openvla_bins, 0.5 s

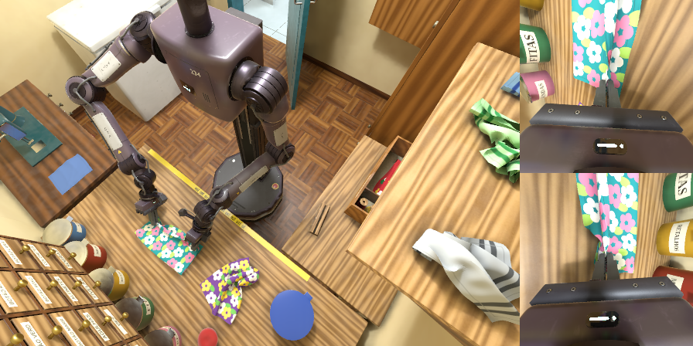R -452 210 1043, -2 90 43, -42 39 -82, 3. L -266 301 990, -33 78 53, 42 -39 82, 3. Base. Camera 1879, -4 -41 -91

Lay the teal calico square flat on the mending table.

129 125 129 127 128 128 10 129 127 131 128 128 128 7 128 128 128
